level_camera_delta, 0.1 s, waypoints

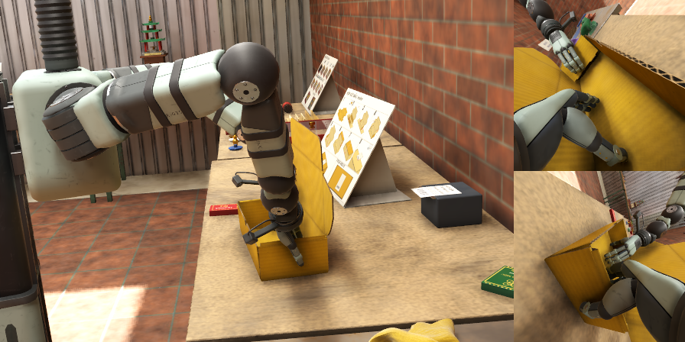R 46 497 1217, 33 94 11, -18 -5 98, 45, tips 13 12 105, 18 71 105, 3 70 105, -10 67 103. L 19 524 1425, 4 100 -3, -26 4 96, 81, tips 13 11 101, 18 -89 104, 3 -91 106, -10 -90 102. Base. Camera 537, -2 25 97, 100 7 0

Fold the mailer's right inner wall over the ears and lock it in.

R507504497498502486485t499509499i500492500m500495500r500495500 L496517502500501501493t497495501i500500500m501506501r500500500 B500500501
